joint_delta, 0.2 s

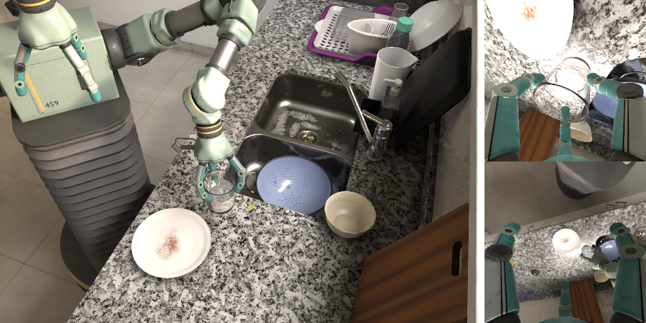R joints 142 1 -92 61 -100 146 100, 382 38 1341, 0 0 -100, 0 100 0, 142, tips 0 -82 147, 71 41 147, -71 41 147. L joints -41 134 35 117 -102 59 -140, 512 289 1019, 37 -3 -93, -93 8 -37, 72, tips 0 46 146, 38 -21 146, -37 -21 146. Torso joints 345. Camera 1091 85 1826, -59 27 -76, 41 91 1

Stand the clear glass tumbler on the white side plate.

R500500501501500500501500 L458569550481534462477485t500480495i474514491m527513492
